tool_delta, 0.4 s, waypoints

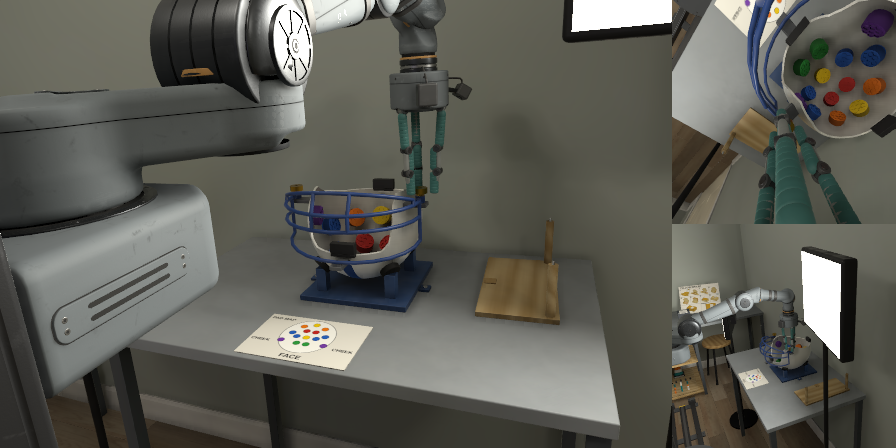R 142 206 901, 0 100 0, -89 0 46, 33. Base. Camera 437, -2 29 96, 100 7 0

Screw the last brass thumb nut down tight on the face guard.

R500502499500500406500 B500501500
